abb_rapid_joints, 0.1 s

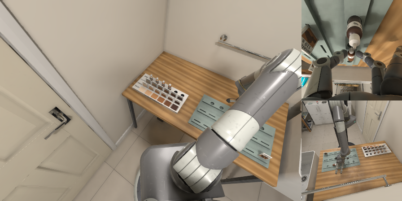R joints 55 56 10 93 -73 50 24, 376 -531 53, -29 -38 -88, 79 -61 0, 23, tips 0 -24 176, 30 125 157, 0 22 178, -30 124 157. Torso joints 797. Base. Camera 10 150 893, 55 -5 -84, -9 -100 0
MoveAbsJ [54.6,56.1,10.2,92.6,-73.0,50.3,24.2], vmax, fine, tool0;
g_MoveTo 23.3;
Set_thumb [0.0,-24.2,175.9];
Set_index [30.3,124.6,157.2];
Set_middle [0.0,22.4,178.0];
Set_ring [-30.3,124.3,157.3];
Set_torso [797.1];
Set_base [0.0,0.0,0.0];

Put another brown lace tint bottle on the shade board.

MoveAbsJ [54.4,56.7,9.9,92.4,-73.3,49.7,25.0], vmax, fine, tool0;
g_MoveTo 23.1;
Set_thumb [0.0,-23.9,175.9];
Set_index [30.3,124.9,156.9];
Set_middle [0.0,22.9,178.1];
Set_ring [-30.3,124.9,157.3];
Set_base [0.0,-0.1,0.0];
